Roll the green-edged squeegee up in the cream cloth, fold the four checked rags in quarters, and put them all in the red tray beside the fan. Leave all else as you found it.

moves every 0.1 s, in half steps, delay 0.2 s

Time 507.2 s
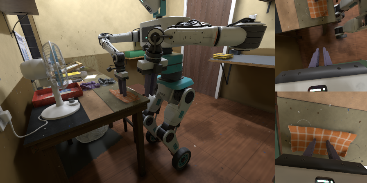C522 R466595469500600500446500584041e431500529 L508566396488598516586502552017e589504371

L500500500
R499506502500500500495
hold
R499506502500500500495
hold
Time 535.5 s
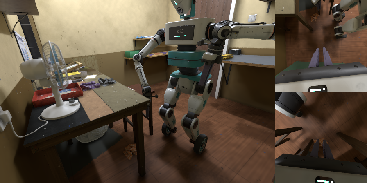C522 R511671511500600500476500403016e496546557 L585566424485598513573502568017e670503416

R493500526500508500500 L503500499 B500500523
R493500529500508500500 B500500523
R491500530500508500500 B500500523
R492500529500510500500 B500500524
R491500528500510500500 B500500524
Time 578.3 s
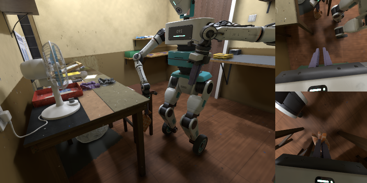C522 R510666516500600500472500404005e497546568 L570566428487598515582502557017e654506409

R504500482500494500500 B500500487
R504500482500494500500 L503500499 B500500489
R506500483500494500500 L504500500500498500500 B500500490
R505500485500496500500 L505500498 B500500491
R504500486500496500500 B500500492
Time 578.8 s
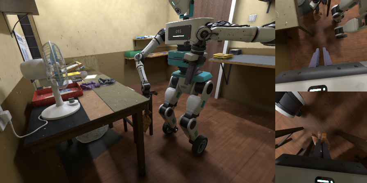C522 R510666515500600500473500404005e500546568 L566566429487598516584502554017e648506407

R503500488500496500500 L503500499 B500500493
R502498490500496500500 L505500498500498500500 B500500495
R502498490 L505500498 B500500496
R501500492500498500500 L505500498
R502500494500498500500 B500500498
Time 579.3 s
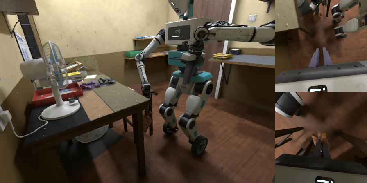C522 R511666514500600500474500403005e502547568 L564566430488598516585502553017e646505406

R502500496 L504500500500498500500
R502500496 L504500500
R502500496500498500500 L503500497
hold
L500500500
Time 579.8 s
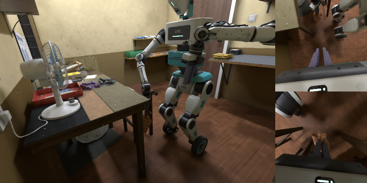C522 R511666513500600500474500403005e502547567 L564566430488598516585502553017e647505406

hold
hold
hold
hold
hold
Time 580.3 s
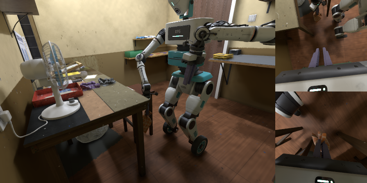C522 R511666513500600500475500403005e503547567 L564566430488598516585502553017e647505406

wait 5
R502480501
R503456503500502500500
R502434505500504500500
R505420504501504498500
R507414505503504499500
R506414507503506499500
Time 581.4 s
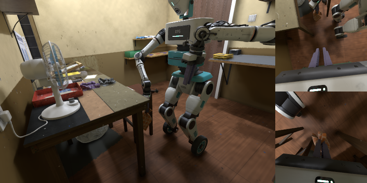C522 R512657513499600499474499404005e498543571 L564566430488598516585502553017e647505406

R507414505e473456519
R505414504501506498500e475454518
R503414503500510500500e478458521
R501414503497512501500e481462525
R500414500495516502500e485464526
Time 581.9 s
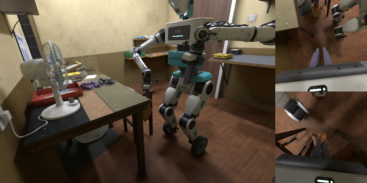C522 R513633514500600499469499405005e491531578 L564566430488598516585502553017e647505406

R498414499493518501500e487464527
R498414499493520501500e488462525
R498414499493520501500
R499414497492520503500
R498414499492520503500
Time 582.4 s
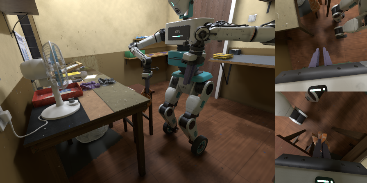C522 R513609515498600494454493411005e486521585 L564566430488598516585502553017e647505406

R496414498493518501500
R497414497493518501500
R494414493491518501500
R493414491488514497500
R491414490486512497500
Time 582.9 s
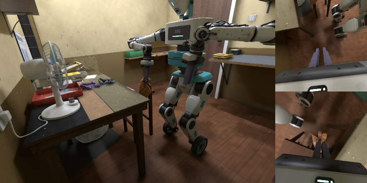C522 R512585514493599487439485422005e484511590 L564566430488598516585502553017e647505406

R489414489486512497500e501456520
R489414489488512497500
R490414487488512497500
R491414490486512497500
R489412489486512497500
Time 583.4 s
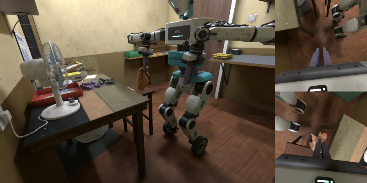C522 R510561511493597476430478432005e484500596 L564566430488598516585502553017e647505406

R489412489486514497500
R489414489486514497500
R489414489486512497500
R489416489488512497500
R492434493490510498500
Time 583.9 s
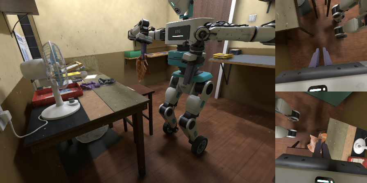C522 R507537509492593464421472445005e485492600 L564566430488598516585502553017e647505406

R496456494492506499500e504480506
R497478497
hold
R500500500500502500500
R500500500
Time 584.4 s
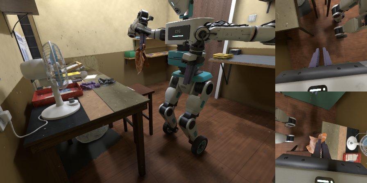C522 R505521507491590457417470453005e486486601 L564566430488598516585502553017e647505406

hold
hold
hold
hold
hold
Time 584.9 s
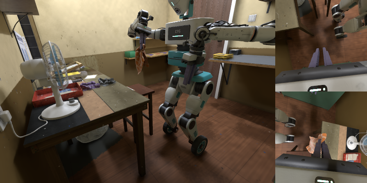C522 R505521507491590457417470453005e486486601 L564566430488598516585502553017e647505406

hold
hold
hold
hold
hold
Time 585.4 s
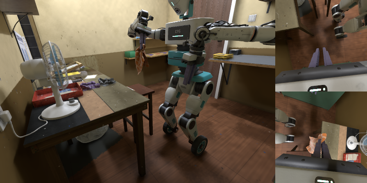C522 R505521507491590457417470453005e486486601 L564566430488598516585502553017e647505406

hold
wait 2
B503500500
B512500499
B524500498
B537500498
